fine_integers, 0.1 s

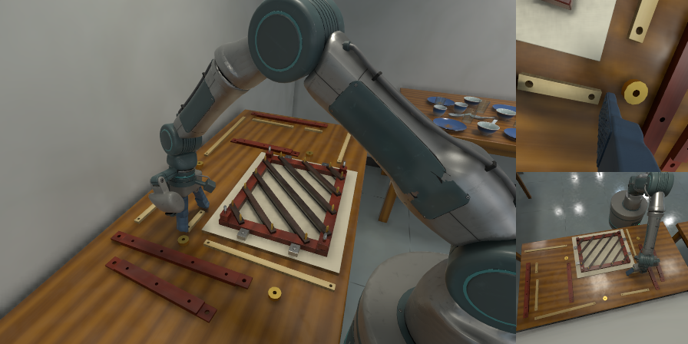R 544 -336 22, 7 17 -98, 40 90 19, 90. Base. Camera 366 227 576, -3 -83 -56, -100 3 2
54409,-33636,2208,6489,30263,2851,9000,0,0,0

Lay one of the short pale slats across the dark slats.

54448,-33599,1352,6487,30254,2840,9000,0,17,1
